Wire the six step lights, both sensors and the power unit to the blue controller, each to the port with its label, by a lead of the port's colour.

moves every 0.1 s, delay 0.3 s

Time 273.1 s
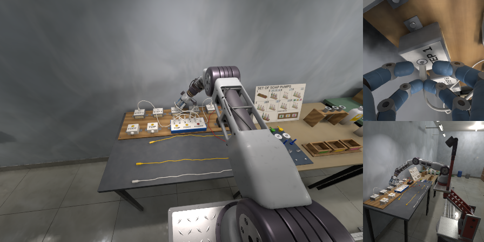C545 R494652444442580514471496404023t518481631i518519630m482505642r482494643e539555354 E494545

R500507500
R500507500
R500507500
R500507500
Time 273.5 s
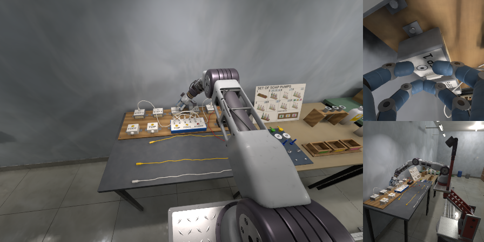C545 R494655444442580514471496404023t518481631i518519630m482505642r482494643e539557354 E494545

hold
R500500500
R500493500
R500485500
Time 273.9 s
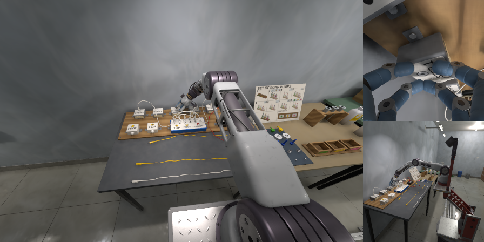C545 R494657444442580514471496404022t518481630i518519630m482505642r482494643e539559355 E494545

R500487500
hold
hold
hold
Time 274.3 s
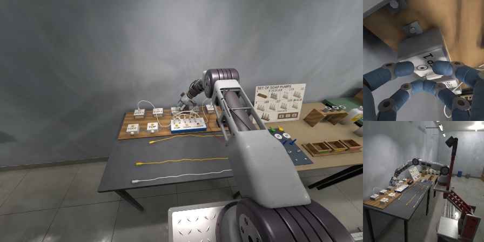C545 R494653444442580514471496404022t518481631i518519630m482505642r482494643e539555354 E494545

hold
Rm500508505r500493504
hold
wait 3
Rm500501500
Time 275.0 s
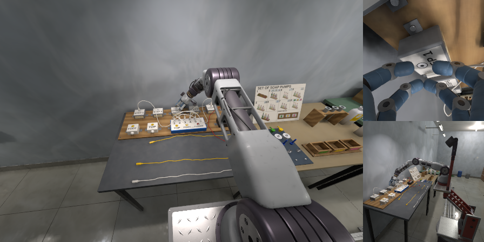C545 R494653444442580514471496404022t518481631i518519630m482510646r482489646e539556354 E494545

hold
hold
hold
hold
R506492499
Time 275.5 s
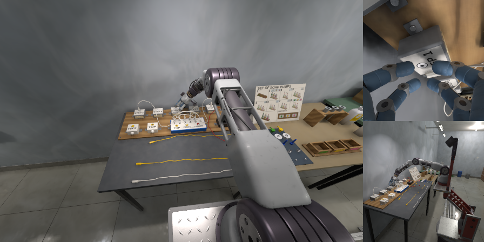C545 R494653444442580514471496404022t518481631i518519630m482513646r482487647e539556354 E494545

R512482498
R516470496
R516466496
R513467496500499500500
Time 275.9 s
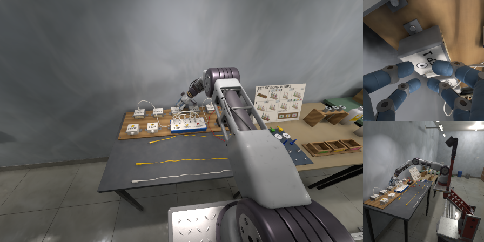C545 R496651444442580514471496404022t518481631i518519630m482513646r482487647e541552354 E494545

R508473497501498500500
R503475495505496497500
R499477493509493494500
R496484492511491492500
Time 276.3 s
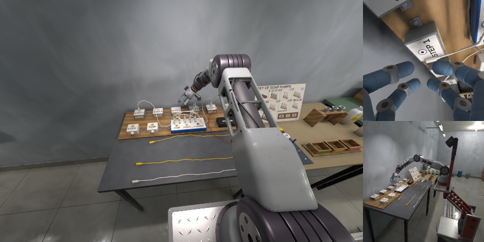C545 R502637442442580514472496404022t518481631i518519630m482513646r482487647e544540351 E494545

R496492492511490491500
R496494490512489490500
R496494489512489490500
R497495489511490490500
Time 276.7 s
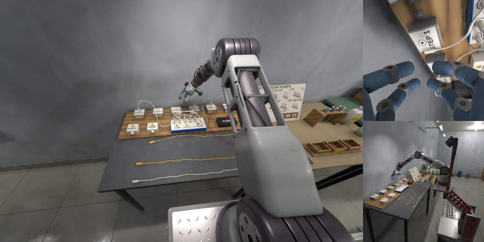C545 R502629440448583519483512402022t518481631i518519630m482513646r482487647e541529346 E494545

R498496489511490490500
R498495488511489490500
R498496489511488490500
R497498491510488490500
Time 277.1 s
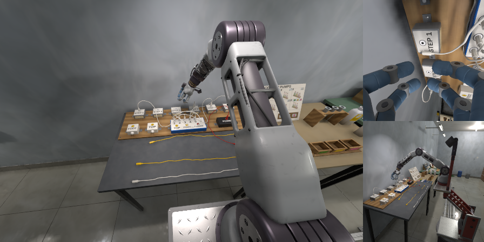C545 R500627435456586526501530405022t518481631i518519630m482513646r482487647e538519340 E494545

R498499492510489490500
R498500493510489489500
R497502494510489489500
R497503496510489489500
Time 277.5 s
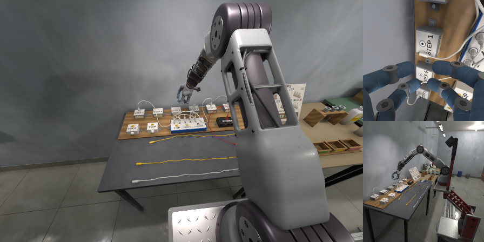C545 R500626431464587534523543413022t518481631i518519630m482513646r482487647e535513335 E494545

R498503497510489489500
R496504497509488490500
R496504498509488490500
R496505500509489489500
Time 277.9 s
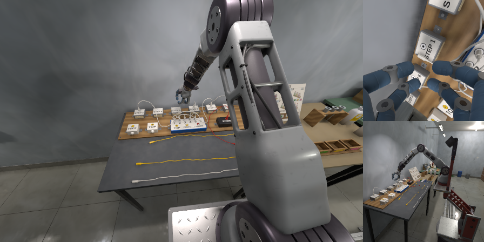C545 R499626429472586542545550426022t518481631i518519630m482513646r482487647e531510333 E494545

R495506501509489488500
R494506502509489489500
R495506502509489489500
R495507502508490490500
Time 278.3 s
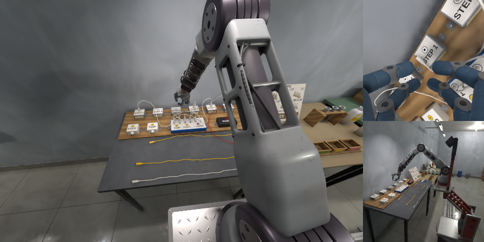C545 R497628429478584549565551443022t518481631i518519630m482513646r482487647e528510332 E494545

R495506503506492492500
R496504503505494494500
R495505503506492493500
R493507504508490490500
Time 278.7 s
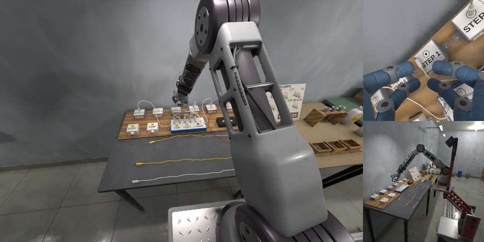C545 R495631430482581556580545460022t518481631i518519630m482513646r482487647e525512333 E494545

R491508505509489489500
R491507504509489488500
R491507504509489488500
R490507503509489488500
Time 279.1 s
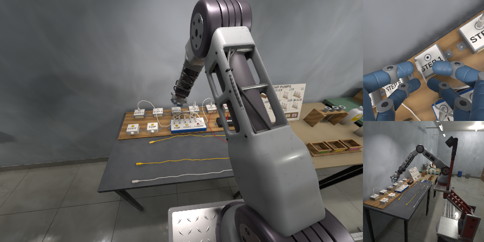C545 R493633432485577562589537476022t518481631i518519630m482513646r482487647e521515334 E494545

R490507503509489488500
R489506503509490488500
R489509502509490488500
R489513501509490488500
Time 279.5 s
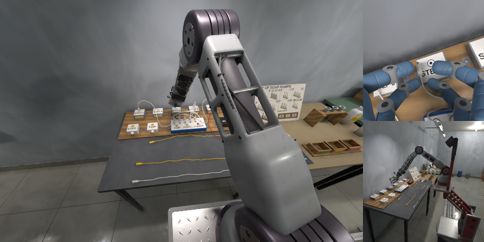C545 R489636433487570570597522495022t518481631i518519630m482513646r482487647e517518335 E494545

R492517501507492491500
R495521500504496494500
R498517500
R499508500500499500500
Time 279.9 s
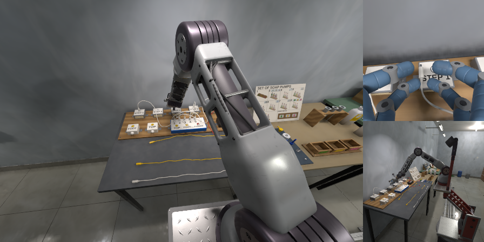C545 R484641434488563577599504512022t518481631i518519630m482513646r482487647e513525337 E494545

hold
R500499500500500500500
R500500500
hold
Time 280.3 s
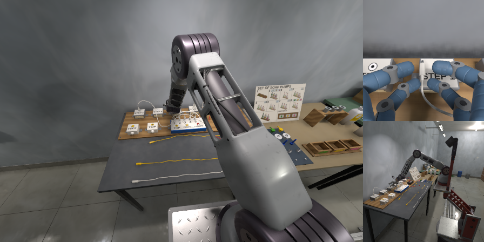C545 R483646434488562578599501515022t518481631i518519630m482513646r482487647e512528339 E494545

R499503503
R497507507500501499500
R496511509500502499500
R496512508500502500500
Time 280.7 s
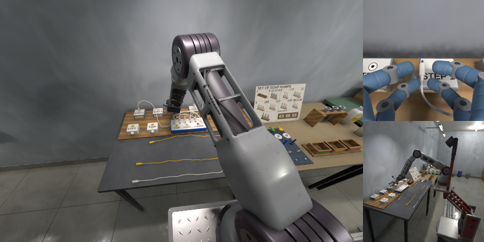C545 R483646435488562578599501515022t518481631i518519630m482513646r482487647e511529339 E494545

R498512506
R499511503
R500508503
R500504503
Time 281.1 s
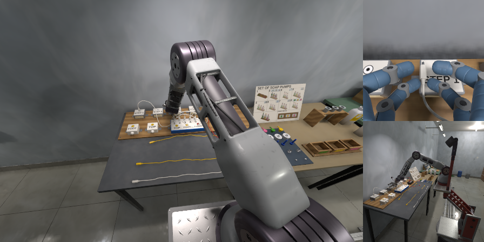C545 R482651438490562578599500512022t518481631i518519630m482513646r482487647e510535341 E494545

R500501502
hold
hold
Rm500495500r500505500
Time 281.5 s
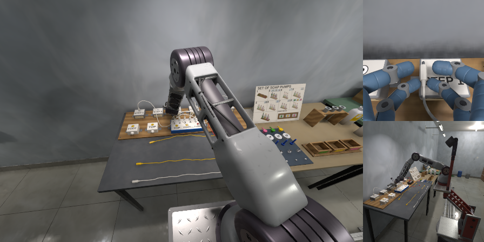C545 R482654439490562578599500512022t518481631i518519630m482513646r482487647e510537342 E494545

hold
Rm500496500
Rm500496500r500504499
Rm500495499r500505498
Rm500493499r500507498
